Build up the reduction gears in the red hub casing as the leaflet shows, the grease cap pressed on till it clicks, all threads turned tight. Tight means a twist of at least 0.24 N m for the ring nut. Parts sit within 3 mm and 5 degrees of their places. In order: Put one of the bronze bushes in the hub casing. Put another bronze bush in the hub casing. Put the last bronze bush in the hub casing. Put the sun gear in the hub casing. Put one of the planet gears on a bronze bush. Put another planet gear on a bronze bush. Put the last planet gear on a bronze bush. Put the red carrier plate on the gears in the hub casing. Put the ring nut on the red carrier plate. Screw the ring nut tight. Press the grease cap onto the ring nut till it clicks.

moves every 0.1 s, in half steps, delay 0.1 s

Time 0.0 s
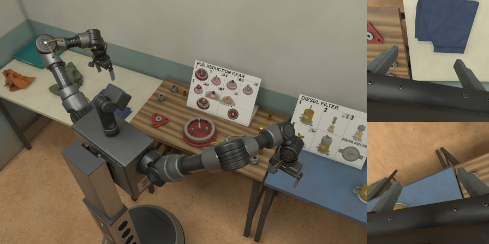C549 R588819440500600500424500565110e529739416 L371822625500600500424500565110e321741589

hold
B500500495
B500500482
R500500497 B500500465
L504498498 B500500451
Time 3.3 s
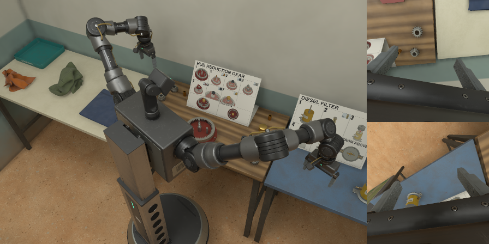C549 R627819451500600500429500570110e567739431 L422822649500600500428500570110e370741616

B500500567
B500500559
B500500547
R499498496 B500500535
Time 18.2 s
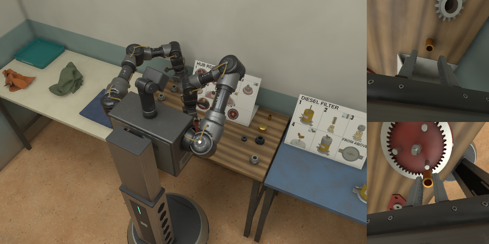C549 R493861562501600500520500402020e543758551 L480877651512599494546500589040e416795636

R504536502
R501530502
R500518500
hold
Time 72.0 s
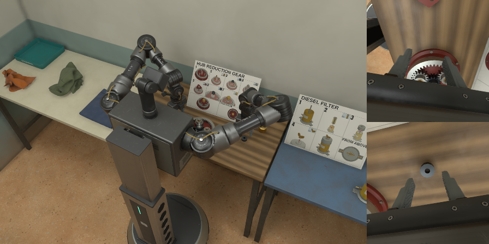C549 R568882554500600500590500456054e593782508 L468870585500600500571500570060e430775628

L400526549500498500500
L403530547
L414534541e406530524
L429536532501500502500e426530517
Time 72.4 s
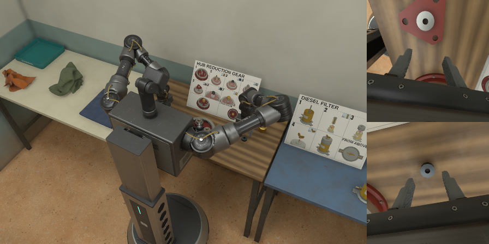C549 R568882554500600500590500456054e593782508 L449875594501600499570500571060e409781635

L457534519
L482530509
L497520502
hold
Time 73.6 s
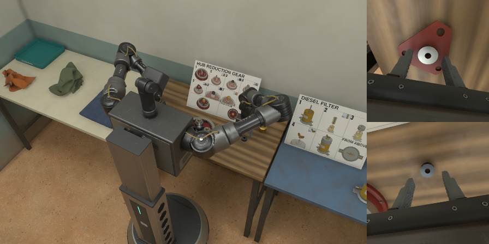C549 R568882554500600500590500456054e593782508 L441890598500600500570500571050e404795638

L499514498
hold
hold
L500498500500500500460
L500498500500500500460
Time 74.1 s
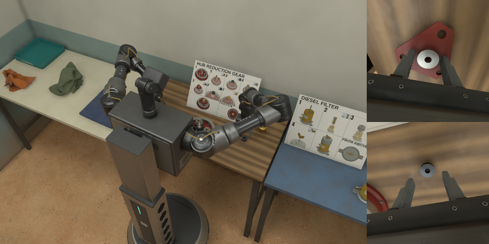C549 R568882554500600500590500456054e593782508 L441892598500600500570500571050e404797638

L500500500500500500460
L500500500500500500460
L500500500500500500490
L500500500500500500490
L500500500500500500490
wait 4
L502480499
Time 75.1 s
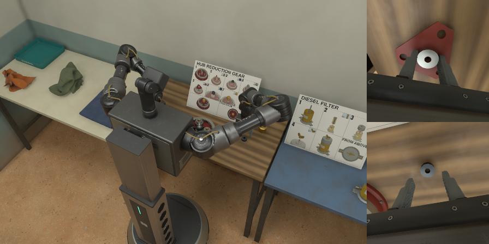C549 R568882554500600500590500456054e593782508 L441892598500600500570500571038e404797638

L508460494
L533442483500504500500
L559436472500510500500
L583436461500518500500e593438474
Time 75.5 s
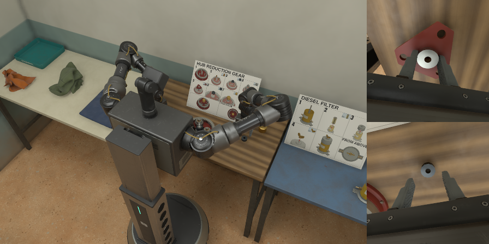C549 R567882554501600500590500456054e593782508 L446883595500600500572500569038e410789636

L594440456500522500500e603440464
L599446452500526500500e604448459
L599450452499526498500e592456457
L599452452499526498500e588456450
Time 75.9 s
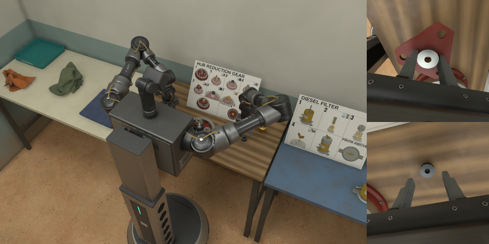C549 R568882554500600500590500456054e593782508 L465873586499600500583501556038e430778629

L602452452500526497500
L602454452502526499500
L600458451500526500500
L599462452500524500500
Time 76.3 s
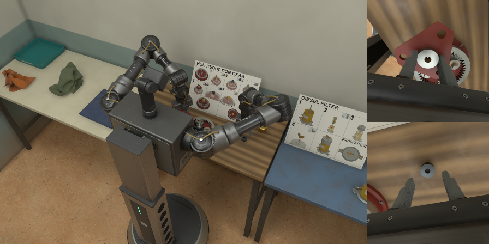C549 R568882554500600500590500456054e593782508 L483865578499600500591501542038e443773621

L593470454499522498500
L579484462500516497500
L560500471
L534514485
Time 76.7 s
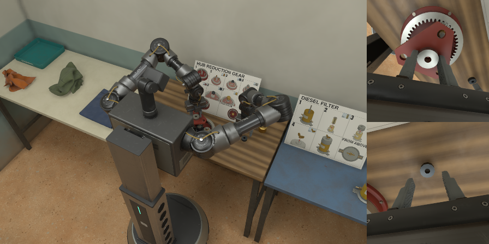C549 R568882554500600500590500456054e593782508 L502861569500600500596500530038e459770608

L514522495500500500500
L500516500
hold
hold
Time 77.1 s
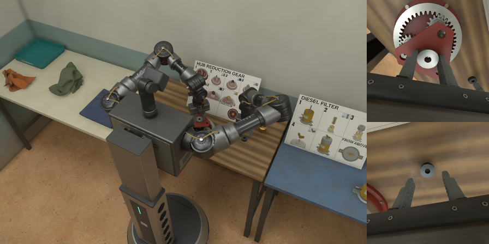C549 R568882554500600500590500456054e593782508 L503865569500600500596500529038e461773607

hold
L500502500e502496496
L500510500e503502498
L500510500e503506500
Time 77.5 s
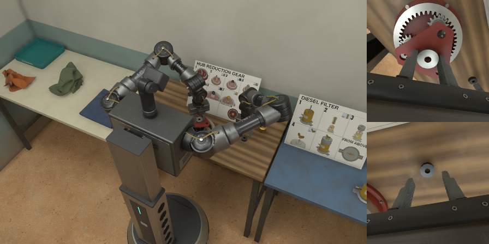C549 R568882554500600500590500456054e593782508 L503866569500600500596500530038e461773606

L500508500e503508500
L500506500e502504499
L499506498
hold
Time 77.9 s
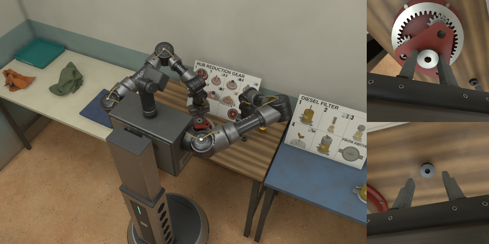C549 R568882554500600500590500456054e593782508 L503868569500600500596500530038e462775606

hold
hold
L500514500
L500530500
L500536500
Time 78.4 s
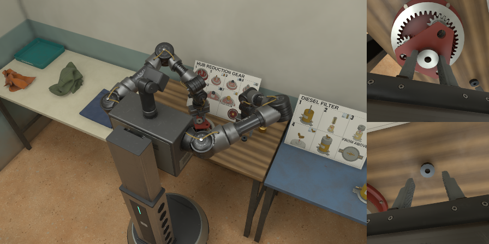C549 R568882554500600500590500456054e593782508 L503870569500600500596500530038e463777607

L500532500500500500512
L500520500
hold
hold
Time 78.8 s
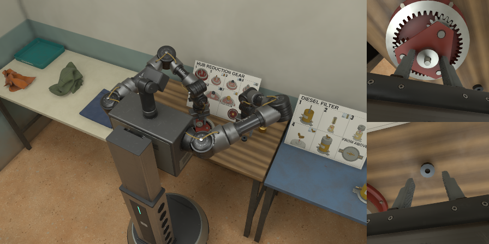C549 R568882554500600500590500456054e593782508 L503876569499600500596501530050e464781607

hold
hold
R498516501 L497482502
R498532501 L493462508
R500546500500502500500 L481446529
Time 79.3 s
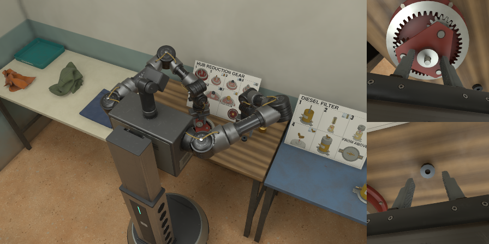C549 R568884554500600500590500456054e593783508 L503874569500600500596500530050e463780607

R501548502500502500489 L465444550
R498542501 L453452572e428456548
R498530501 L443464584
R498516501 L439476589
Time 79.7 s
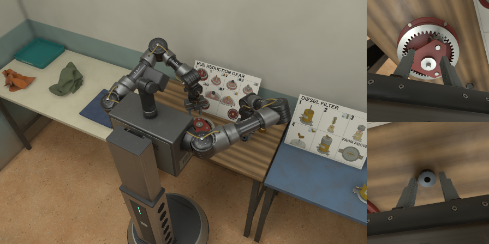C549 R568893554500600500590500455043e593790511 L495863582500600500596500530050e449770616

L439484589
L440490591
R500498500500500500460 L439494592
R500498500500500500460 L439498592e413496537
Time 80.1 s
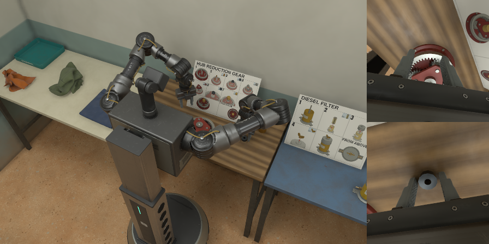C549 R568894554500600500590500455034e593790511 L483860600500600500596500530050e432769625

R500498500500500500490 L442502590e418498530
R500500500500500500490 L448508581e429504525
R500500500500500500490 L455516568e443510520
L470522544
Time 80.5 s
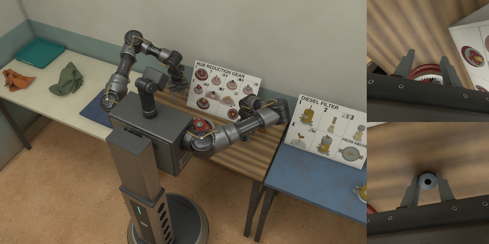C549 R568894554500600500590500455033e593791511 L472862616500600499596500530050e417770630

L483522525
L494514509
hold
hold
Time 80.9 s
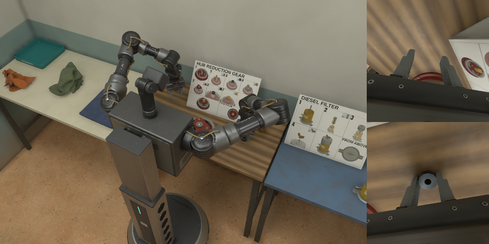C549 R568894554500600500590500455033e593790511 L470865619500600500596500530050e415772632

hold
R497480500
R491458502500498500500
R466444508500482500500
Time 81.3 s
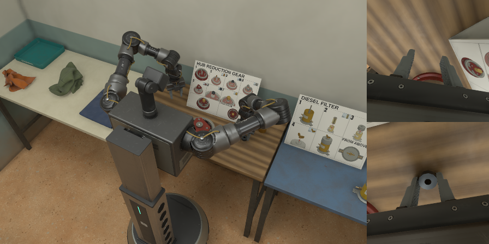C549 R568892554500600500590500456033e593790511 L470865619500600500596501530050e415772632

R442444513500462500500
R424448519500438500500e468456548 L497500500
R418452520500418500500e462454556
R416458517497408500500e458456558
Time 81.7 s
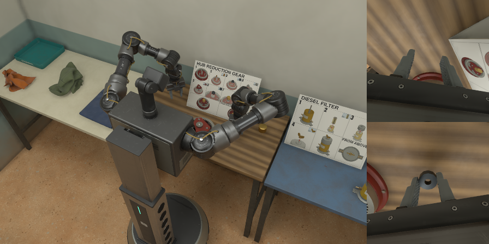C549 R554880558501600500600499493033e588780518 L470865619500600500596500530050e415772632

R416460517498406501500e456460555
R416462517498406501500
R415462520500404500500
R414464518500404500500
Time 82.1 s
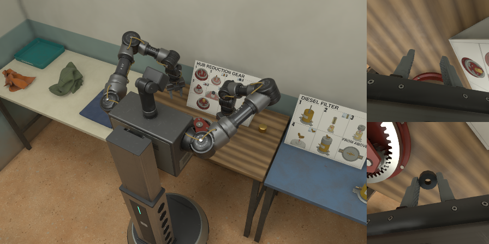C549 R539873561501600500588500548033e581774526 L470865619500600500596501530050e415772632

R413464520500406500500
R413466520498406501500e436464552
R413468520498406501500e432466550
R413472520500408500500e431470548
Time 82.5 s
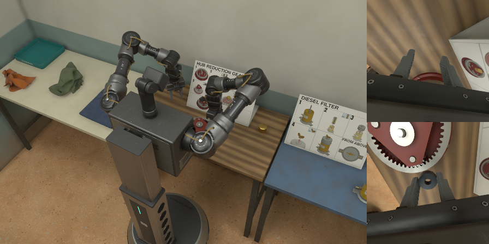C549 R520866565501600500533500594033e566765539 L470865619500600500596500530050e415772632

R413476520500414500500e430478547
R423490517500436500500e436488542
R439504515498464501500e447502536
R464518509
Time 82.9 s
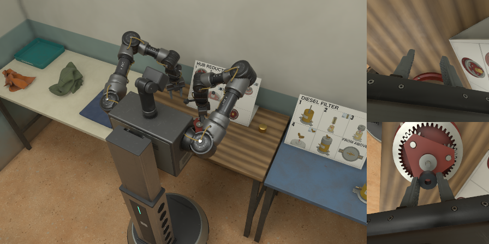C549 R505864568501600500488500599033e553763548 L470865619500600500596500530050e415772632

R487524502501496502500
R500518500
hold
hold
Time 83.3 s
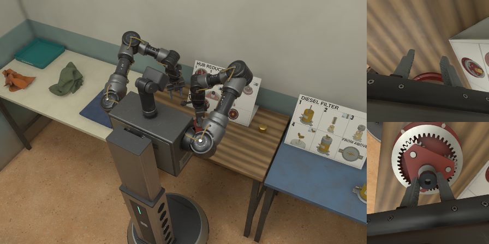C549 R503867569500600500486500599033e552766550 L470865619500600500596501530050e415772632

hold
R499504498
R499510496
R500514497
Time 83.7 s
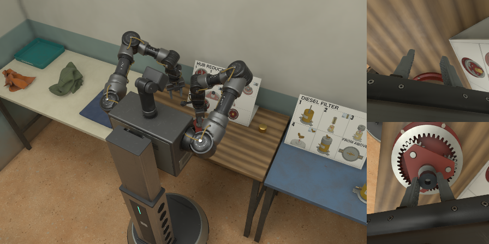C549 R503868568500600500486500599033e552766550 L470865619500600500596500530050e415772632

R502510499
R500508500
R499508498
hold
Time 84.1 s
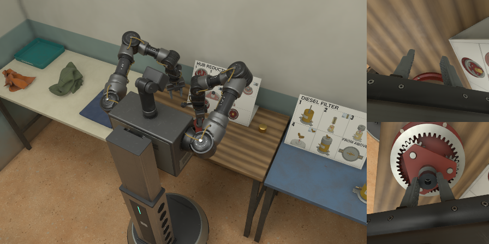C549 R503870568500600500486500599033e552768551 L470865619500600500596500530050e415772632

hold
hold
R500504500
R500508500500508500500
R500508500500548500500
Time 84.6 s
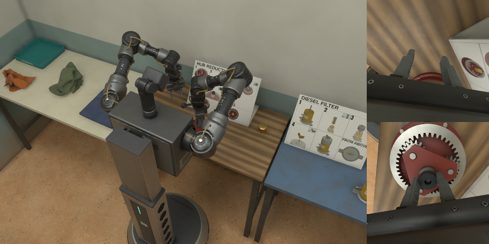C549 R503871568500600500487500599033e552768551 L470865619500600500596500530050e415772632

R499504498500592500500
R499504498500620500500e502510503
R499504498500624500500
R499504498500626500500
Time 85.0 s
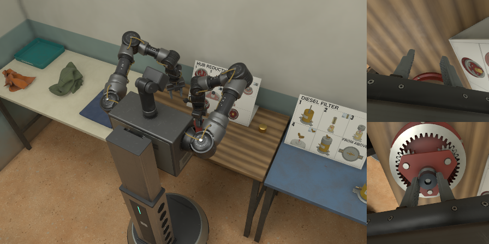C549 R503871568500600500546500589033e553770551 L470865619500600500596500530050e415772632

R499504498500626500500
R499504498500626500500e504510502
R499504498501626502500
R499504498500626500500
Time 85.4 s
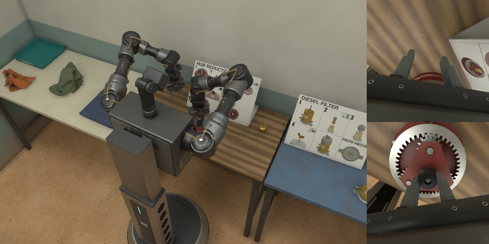C549 R503871568500600500599500513033e554772552 L470865619500600500596500530050e415772632

R499504498500626500500e506512501
R499504498500628500500
R499504498500626500500
R499504498500626500500e506510501
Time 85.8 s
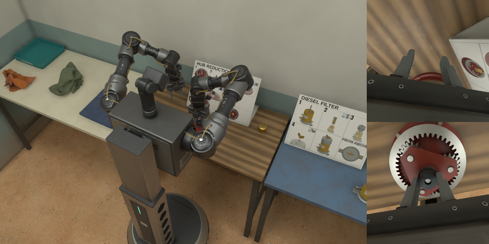C549 R503871568500600500582499442033e555774552 L470865619500600500596500530050e415772632

R499504498500628500500
R499504498502628499500
R499504498502626499500
R499504498501626502500e503510500
